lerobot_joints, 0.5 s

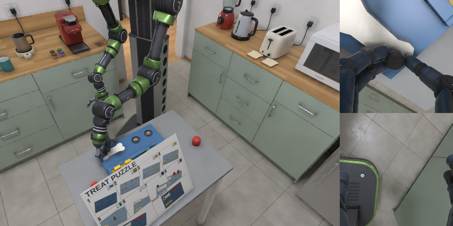R joints 1 -30 95 30 -62 55, 278 -205 721, 32 -22 -92, 21 -93 29, 126, tips 0 -75 146, 12 74 147, -12 74 147. L joints -7 19 79 -12 -60 -162, 653 175 917, 0 1 -100, 99 16 0, 19, tips 0 19 145, 12 -18 146, -12 -17 146. Torso joints 727. Base. Camera 1088 694 1826, -65 -27 -71, -43 90 4
{"right_j1.pos": 0.8, "right_j2.pos": -30.0, "right_j3.pos": 95.1, "right_j4.pos": 29.6, "right_j5.pos": -61.9, "right_j6.pos": 55.4, "right_grip.pos": 100, "right_thumb_x.pos": 0.0, "right_thumb_y.pos": -74.9, "right_thumb_z.pos": 145.6, "right_index_x.pos": 11.5, "right_index_y.pos": 73.7, "right_index_z.pos": 146.7, "right_middle_x.pos": -11.5, "right_middle_y.pos": 73.7, "right_middle_z.pos": 146.7, "left_j1.pos": -6.7, "left_j2.pos": 19.5, "left_j3.pos": 78.8, "left_j4.pos": -12.0, "left_j5.pos": -59.9, "left_j6.pos": -161.9, "left_grip.pos": 15, "left_thumb_x.pos": 0.0, "left_thumb_y.pos": 18.8, "left_thumb_z.pos": 144.9, "left_index_x.pos": 11.5, "left_index_y.pos": -17.9, "left_index_z.pos": 146.4, "left_middle_x.pos": -11.5, "left_middle_y.pos": -17.1, "left_middle_z.pos": 146.2, "t1.pos": 727.2, "forward.pos": 0.0, "left.pos": 0.0, "turn_left.pos": 0.0}

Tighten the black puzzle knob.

{"right_j1.pos": 0.8, "right_j2.pos": -29.9, "right_j3.pos": 95.1, "right_j4.pos": 29.6, "right_j5.pos": -61.9, "right_j6.pos": 55.5, "right_grip.pos": 100, "right_thumb_x.pos": 0.0, "right_thumb_y.pos": -74.8, "right_thumb_z.pos": 145.6, "right_index_x.pos": 11.5, "right_index_y.pos": 73.6, "right_index_z.pos": 146.8, "right_middle_x.pos": -11.5, "right_middle_y.pos": 73.6, "right_middle_z.pos": 146.8, "left_j1.pos": -11.3, "left_j2.pos": 27.1, "left_j3.pos": 67.2, "left_j4.pos": -38.2, "left_j5.pos": -82.9, "left_j6.pos": -105.7, "left_grip.pos": 20, "left_thumb_x.pos": 0.0, "left_thumb_y.pos": 21.9, "left_thumb_z.pos": 144.8, "left_index_x.pos": 11.5, "left_index_y.pos": -19.8, "left_index_z.pos": 146.4, "left_middle_x.pos": -11.5, "left_middle_y.pos": -19.0, "left_middle_z.pos": 146.2, "t1.pos": 727.2, "forward.pos": 0.0, "left.pos": 0.0, "turn_left.pos": 0.0}
